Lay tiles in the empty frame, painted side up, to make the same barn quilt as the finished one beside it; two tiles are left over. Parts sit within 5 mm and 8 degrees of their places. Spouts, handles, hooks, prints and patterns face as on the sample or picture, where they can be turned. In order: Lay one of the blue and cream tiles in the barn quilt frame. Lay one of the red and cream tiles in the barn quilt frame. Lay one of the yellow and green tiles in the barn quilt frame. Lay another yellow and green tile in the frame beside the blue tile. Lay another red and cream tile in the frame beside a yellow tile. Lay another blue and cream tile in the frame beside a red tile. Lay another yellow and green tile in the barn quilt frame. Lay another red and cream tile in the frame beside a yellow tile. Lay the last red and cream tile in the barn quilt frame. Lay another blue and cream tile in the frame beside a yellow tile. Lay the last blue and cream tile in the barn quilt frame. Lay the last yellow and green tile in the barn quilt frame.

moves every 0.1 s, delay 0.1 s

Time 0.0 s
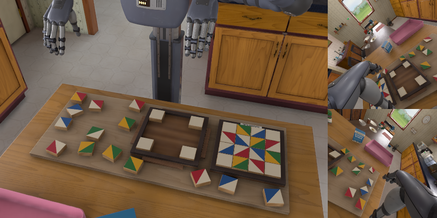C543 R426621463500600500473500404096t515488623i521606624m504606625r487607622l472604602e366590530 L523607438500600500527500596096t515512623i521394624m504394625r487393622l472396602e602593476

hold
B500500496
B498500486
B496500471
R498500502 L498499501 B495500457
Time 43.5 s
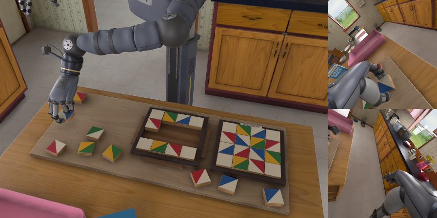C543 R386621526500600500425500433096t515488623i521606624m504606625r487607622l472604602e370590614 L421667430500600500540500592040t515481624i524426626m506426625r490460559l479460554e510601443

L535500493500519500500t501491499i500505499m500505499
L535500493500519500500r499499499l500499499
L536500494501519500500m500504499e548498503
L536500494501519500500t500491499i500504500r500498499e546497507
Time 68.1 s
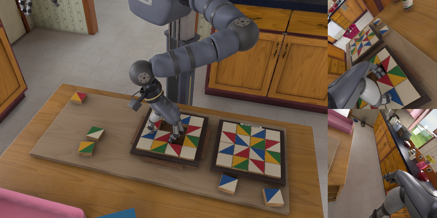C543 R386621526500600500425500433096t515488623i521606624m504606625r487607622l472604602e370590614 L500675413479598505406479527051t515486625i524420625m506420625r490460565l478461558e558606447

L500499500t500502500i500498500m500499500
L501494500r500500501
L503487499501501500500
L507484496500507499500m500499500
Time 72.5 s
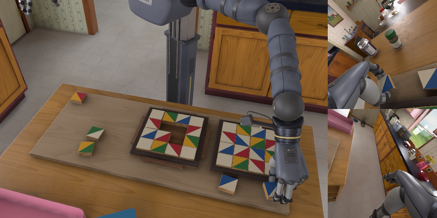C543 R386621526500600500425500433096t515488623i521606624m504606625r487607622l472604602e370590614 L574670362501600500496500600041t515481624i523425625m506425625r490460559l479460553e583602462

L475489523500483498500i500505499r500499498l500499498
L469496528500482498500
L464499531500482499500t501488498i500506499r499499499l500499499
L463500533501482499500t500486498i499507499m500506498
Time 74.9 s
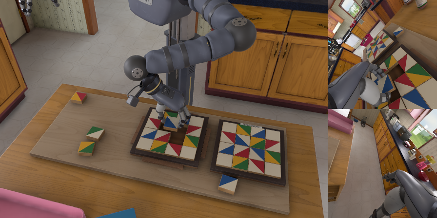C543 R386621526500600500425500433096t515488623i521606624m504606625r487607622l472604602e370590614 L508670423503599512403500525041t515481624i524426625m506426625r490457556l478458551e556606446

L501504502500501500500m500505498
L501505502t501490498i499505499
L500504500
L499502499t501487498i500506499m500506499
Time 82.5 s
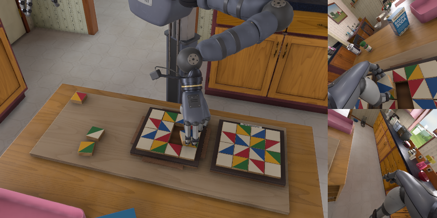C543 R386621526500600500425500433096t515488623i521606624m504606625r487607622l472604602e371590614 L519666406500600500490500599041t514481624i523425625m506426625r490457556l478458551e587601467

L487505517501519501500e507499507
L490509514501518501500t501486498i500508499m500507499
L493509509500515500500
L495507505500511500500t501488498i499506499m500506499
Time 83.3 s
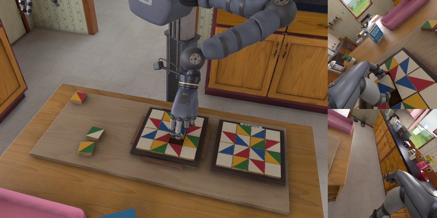C543 R386621526500600500425500433096t515488623i521606624m504606625r487607622l472604602e370590614 L513671415500600500525500597041t514482624i524426625m507426625r490457556l478458551e590601471

Lt501487498i500506499m499506499
L500500500500500500500t501486497i500507499
Lt501487498
L499501500499500498500t501488498i499506499m500506498
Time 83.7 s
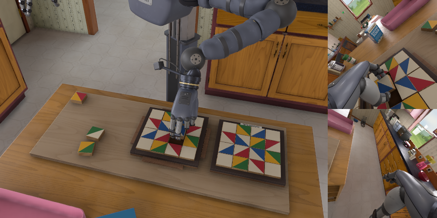C543 R386621526500600500425500433096t515488623i521606624m504606625r487607622l472604602e370590614 L513671415500600500525500597041t515481624i524426625m506426626r490457556l478458551e590600471

L499502500498501495500
L499504500
L499506500
L501508500
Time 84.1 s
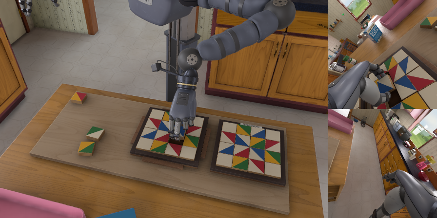C543 R386621526500600500425500433096t515488623i521606624m504606625r487607622l472604602e370590614 L512672414504600498526501597041t515481624i524426625m506426625r490457556l478458551e589601469

L501510500t500490499i500505500m500505499
L500508500t500496500i500502500m500502500
L500504500t500501500i500499500m500499500
L500502501497500500500t500502500i500498500m500498500
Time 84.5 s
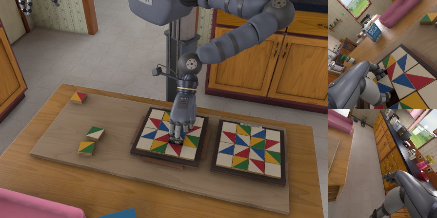C543 R386621526500600500425500433096t515488623i521606624m504606625r487607622l472604602e370590614 L513676414504600498526501597042t514482625i524426626m506425626r490457556l478458551e588601468

L500501502493500502500t500503500i500497500m500497500
L500498502488500503500t500503500i500496500m500497500
L501496500484500504500i500497500m500497500r500501501l500501501
L499497495489500503500r500501502l501503503
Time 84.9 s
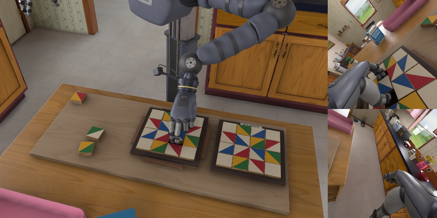C543 R386621526500600500425500433096t515488623i521606624m504606625r487607622l472604602e370590614 L512675414501599485526515595049t514486625i524422626m506422626r490457556l478459551e589601469

L497499490496500501500t501500500r500502506l500501504
L497500489r500501504l500501503
L497500492r500503504l500500505
L499499496r500502503
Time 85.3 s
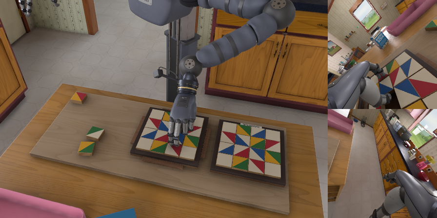C543 R386621526500600500425500433096t515488623i521606624m504606625r487607622l472604602e370590614 L511675410499597478526522594051t515486625i524421626m506421626r490459561l478461555e589601469

L500499499r500501503l501500503
hold
Lr500499501
Lt500501500i500498500m500498500r500499501
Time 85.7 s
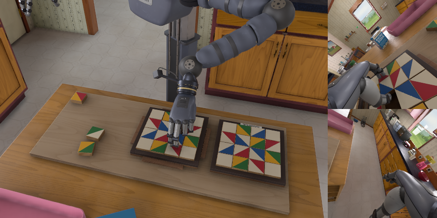C543 R386621526500600500425500433096t515488623i521606624m504606625r487607622l472604602e370590614 L511675410499597478526522594051t515486625i524421626m506421626r490460564l479461559e588601468

L500494501t500502500r500499501l500500501
L499487502r500500501
L495484502501499500500t500501500r500500501
L488484500503497500500
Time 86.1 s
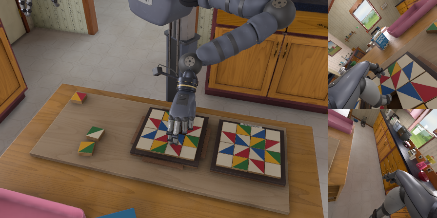C543 R386621526500600500425500433096t515488623i521606624m504606625r487607622l472604602e370590614 L511671410499598478525522594054t515488625i524419626m506419626r490460565l479461560e589601469

L477490497504497500500
L467496495504497500500
L459499494503497500500
L454499494503497500500
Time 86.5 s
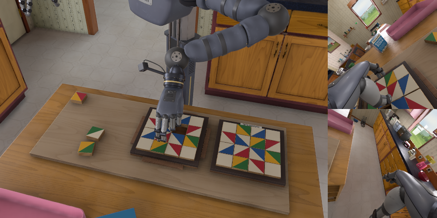C543 R386621526500600500425500433096t515488623i521606624m504606625r487607622l472604602e370590614 L499668409500599483521516596054t515488625i524419626m506419626r490460566l479461560e583602463

L452499495503497500500
L452500495503497500500e453503472
L452500494503497500500
L452499494503497500500
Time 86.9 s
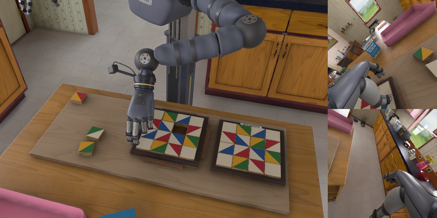C543 R386621526500600500425500433096t515488623i521606624m504606625r487607622l472604602e370590614 L478668407501599488516511598054t515488625i524419626m506419626r490460566l479461560e564605450

L452500495503497501500
L453500495503497501500
L455501495503497500500
L459503495503497500500
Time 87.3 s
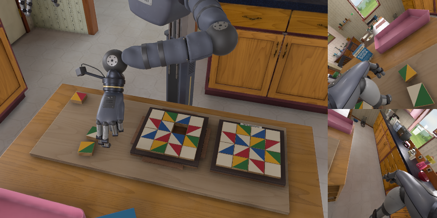C543 R386621526500600500425500433096t515488623i521606624m504606625r487607622l472604602e370590614 L457668405501600494511506599054t515488625i524419626m506419626r490460566l479461560e542607442

L466506496503497501500
L473509497503497501500e471502500
L482509498502498501500
L490507498502498501500
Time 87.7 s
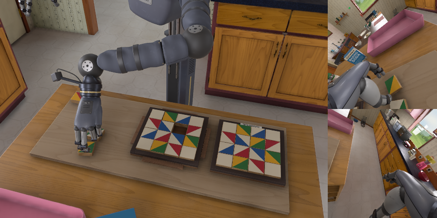C543 R386621526500600500426500433096t515488623i521606624m504606625r487607622l472604602e370589614 L443671403500600499507501600054t515488625i524419626m506419626r490460566l479461560e525609441

L496504499
L499501500
hold
hold
L501507500
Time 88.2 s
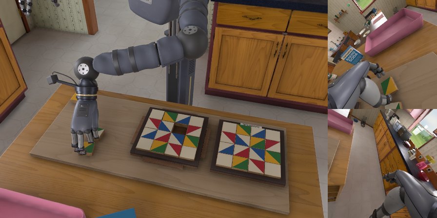C543 R386621526500600500425500433096t515488623i521606624m504606625r487607622l472604602e370589615 L441672403500600500506500600054t515488625i524419626m506419626r490460566l479461560e522610442

L501513499500499500500t500496500i500504500m500505500
L500514499t500495500i500505500
L500510500t500495500i500505500m500505500
L500505501t500496500i500505500m500505500
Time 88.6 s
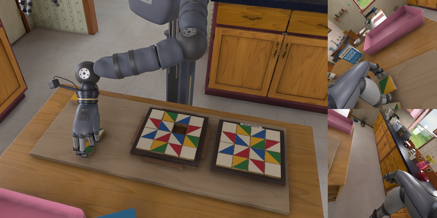C543 R386621526500600500425500433096t515488623i521606624m504606625r487607622l472604602e370589615 L441677403500600500505500600048t515485625i524422626m506423626r490460566l479461560e521612442

Lt500496500
Lt500490498i499505499m500505498r500500499l500500499
Lt501479495i499509498m500509497r500500497l500500497
L500499500t502477495i499510498m500510497l501500497
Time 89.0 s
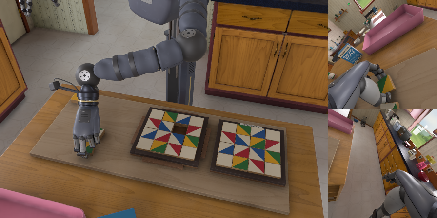C543 R386621526500600500425500433096t515488623i521606624m504606625r487607622l472604602e370589615 L441678403500600500505500600042t515482625i524426626m506426625r490460566l479461560e521612442

L500494500t502481496i499509498m499509497r500500497
L501488500t501484497m499508498r500500497l501499498
L503482501t501486497i499507498m500507498l501500498
L507479502500501500500t501487498i499506499m500506499r500500497l500500498
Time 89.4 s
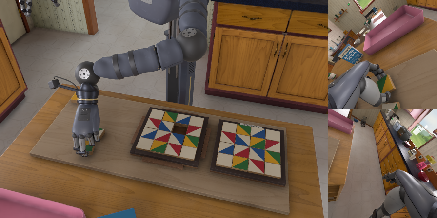C543 R386621526500600500425500433096t515488623i521606624m504606625r487607622l472604602e370589615 L441676403500600500505500600040t515481624i524426625m506426625r490460562l479461556e521611442

L517479504500503500500l500500498
L527484506500504500500r500499497l500500498
L538491509500503500500m500506498l500499498e541491502
L546496512500503500500e547491505
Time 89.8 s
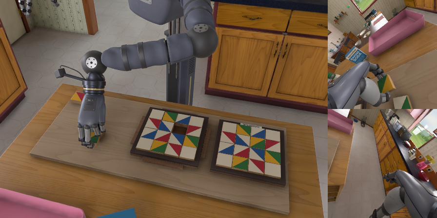C543 R386621526500600500426500433096t515488623i521606624m504606625r487607622l472604602e370589615 L448667405500600500508500600041t515481624i523426625m506426625r491460559l479460553e531608441

L551499513500503500500t501488498i500506499r499499499l500499499
L553500514500504499500r499499499l500499499
L554500514500504499500
L554500514501503500500r500499499l500499499
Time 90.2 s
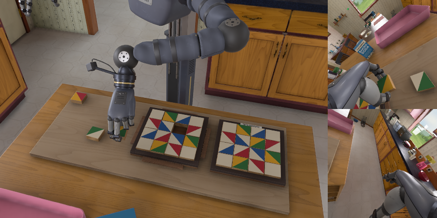C543 R386621526500600500425500433096t515488623i521606624m504606625r487607622l472604602e370590614 L470666410500600499513501599041t515481624i524426625m506426625r490458557l478459552e553605445

L554500514501503500500
L554500514500504500500
L550500513500504500500
L546501512501503500500
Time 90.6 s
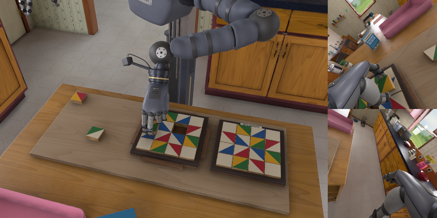C543 R386621526500600500426500433096t515488623i521606624m504606625r487607622l472604602e370590614 L494666416500600499519501598041t515481624i524426625m506426625r490458556l478458551e577603458

L538505510501503499500
L529509507500503499500
L519510504500503500500
L511507503
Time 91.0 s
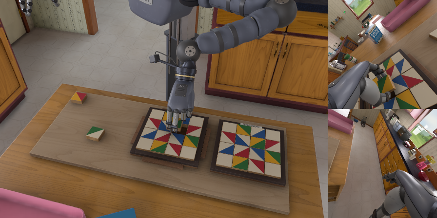C543 R386621526500600500425500433096t515488623i521606624m504606625r487607622l472604602e370590614 L512668420500600499524500597041t515481624i524426625m506426625r490458556l478458551e591600471

L505504502
hold
hold
hold
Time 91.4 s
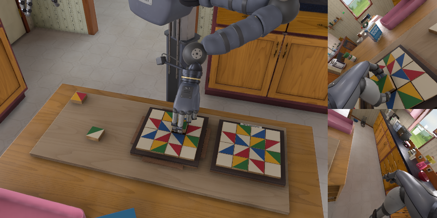C543 R386621526500600500425500433096t515488623i521606624m504606625r487607622l472604602e370590614 L514671421500600500525500597041t515481624i524426625m506426625r490458556l478458551e593599474

L500501499500501500500
L500503499
L500505500
L500506500t500491499i500505500m500504499r500499500
L500505500t500497500i500502500m500501500r500499500
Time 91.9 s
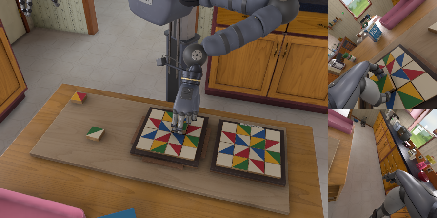C543 R386621526500600500425500433096t515488623i521606624m504606625r487607622l472604602e370590614 L515672421500600500526500597041t515481624i524426625m506426625r490458556l478458551e593599474

L500503500t500501500i500499500m500499500r500501500
Lt500502500i500498500m500498500r500501500
Lt500503500i500496500m500497500
Lt500504500i500496500m500496500
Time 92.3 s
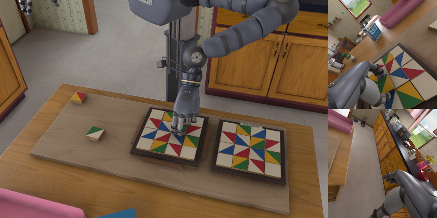C543 R386621526500600500425500433096t515488623i521606624m504606625r487607622l472604602e370590614 L515673421500600500526500597044t515483624i524424625m506424625r490458556l478458551e592599473

Lt500504500i500496500m500496500r500501504l500502504
Li500497500m500497500r500501503l500501503
Lr500501507l501502505
L500496500l500500503
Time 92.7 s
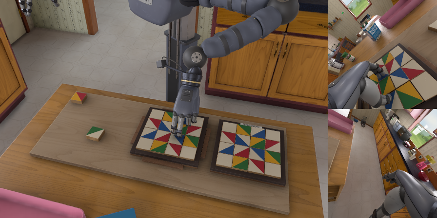C543 R386621526500600500425500433096t515488623i521606624m504606625r487607622l472604602e370590614 L515673421500600500526500597053t515488624i524420625m507420625r490459559l478460554e592599473

L500489500l500500503
L502480502r500500502l500500502
L504471505r500500502
L510464509l501500501
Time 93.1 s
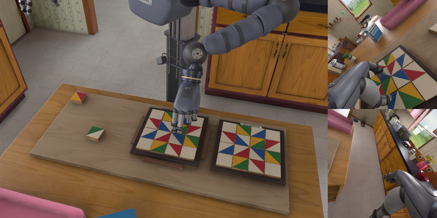C543 R386621526500600500425500433096t515488623i521606624m504606625r487607622l472604602e370590614 L515669421500600500526500597054t515488624i524419625m507419625r490460564l478460558e594598475

L516460515l501500501e516498527
L522461520e519498535
L526464524l500501501e518498540
L527470524e517500542
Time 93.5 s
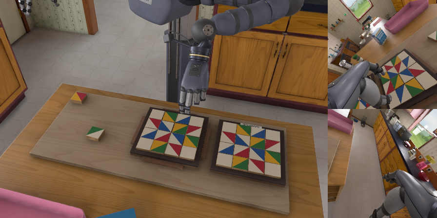C543 R386621526500600500426500433096t515488623i521606624m504606625r487607622l472604602e370589614 L521652427500600499526501597054t515488624i524419625m507419625r490460566l479460559e601597487

L525477522
L520485518
L513491512
L506495506
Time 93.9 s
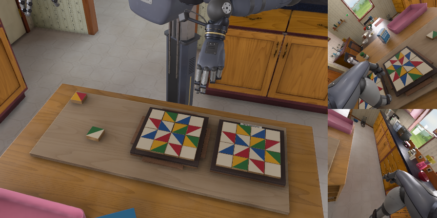C543 R386621526500600500426500433096t515488623i521606624m504606625r487607622l472604602e370589614 L532641437500600499526501597054t515488624i524419625m507419625r490460566l479461559e607596504

hold
L501500500
hold
L500500500
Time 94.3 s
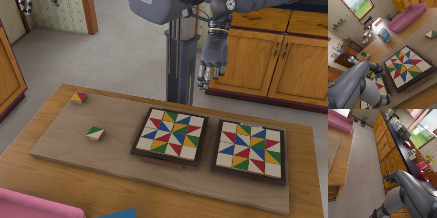C543 R386621526500600500425500433096t515488623i521606624m504606625r487607622l472604602e370589615 L534640438500600500526500597054t515488624i524419625m507419625r490460566l479461559e608596507

hold
hold
hold
hold
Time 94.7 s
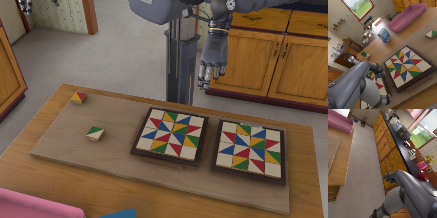C543 R386621526500600500425500433096t515488623i521606624m504606625r487607622l472604602e370589615 L534640438500600500526500597054t515488624i524419625m507419625r490460566l479461559e608596507

hold
hold
hold
hold
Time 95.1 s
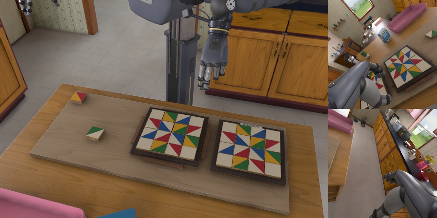C543 R386621526500600500425500433096t515488623i521606624m504606625r487607622l472604602e370589615 L534640438500600500526500597054t515488624i524419625m507419625r490460566l479461559e608596507

hold
hold
hold
hold
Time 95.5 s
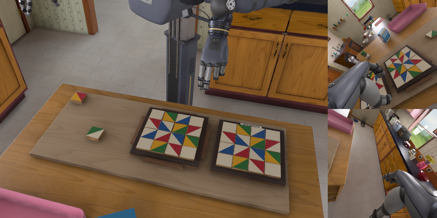C543 R386621526500600500425500433096t515488623i521606624m504606625r487607622l472604602e370589615 L534640438500600500526500597054t515488624i524419625m507419625r490460566l479461559e608596507

done
